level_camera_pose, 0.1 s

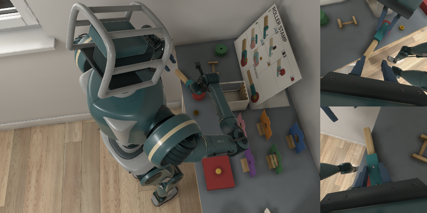R 87 1223 720, -30 87 39, 80 0 60, 31. L -26 1173 814, 49 81 -31, -54 0 -84, 46. Base. Camera 1270, -6 89 44, 100 7 0
R522806430470587539580500560031 L493793454549581469446500416046 B500500500

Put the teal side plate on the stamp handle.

R522806430470587539580500560046 L494791454548581467443500418046
